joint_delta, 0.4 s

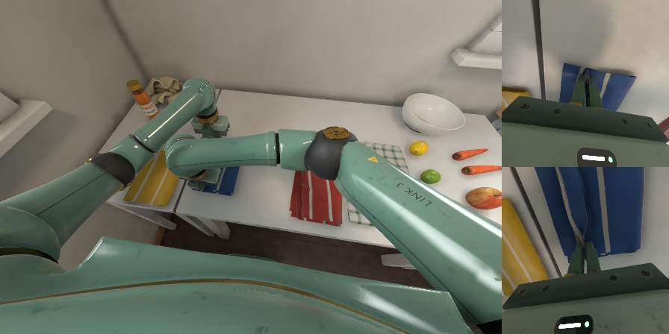R joints 80 -20 -101 74 91 -95 129, 375 188 24, 16 6 -99, -3 -100 -6, 7. L joints 53 25 -42 85 95 -128 81, 534 188 24, -3 -7 -100, -3 -100 7, 5. Torso joints 265. Base. Head 8 60. Camera 163 10 527, 50 7 -87, 14 -99 0

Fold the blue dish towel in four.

R499499499499497502499499 L498501501500496504496497 B500500500
